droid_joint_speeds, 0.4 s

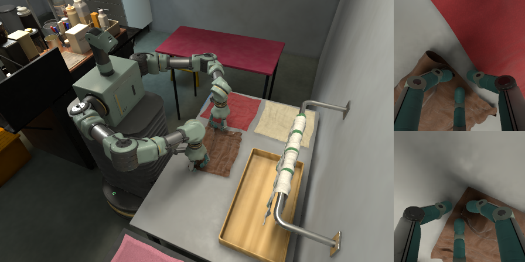R joints 103 27 -108 95 -107 93 127, 520 -126 805, 0 0 -100, 0 100 0, 28, tips 0 -22 147, 19 11 146, -19 11 146. L joints 86 31 -82 93 -133 119 100, 531 150 804, 0 0 -100, 19 98 0, 28, tips 0 22 146, 19 -11 147, -19 -11 147. Torso joints 204. Base. Camera 839 -732 1769, -31 61 -73, 91 41 -4

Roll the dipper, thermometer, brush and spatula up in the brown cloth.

[0.01, 0.01, 0.00, 0.00, 0.00, 0.00, -0.01, 0.80, 0.000, 0.000, 0.000, 0.000, 0.000, 0.000, 0.000, 0.000, 0.000, 0.00, 0.01, 0.00, 0.00, 0.00, 0.00, -0.01, 0.80, 0.000, 0.000, 0.000, 0.000, 0.000, 0.000, 0.003, -0.001, 0.000, 0.000, 0.000, 0.000, 0.000]
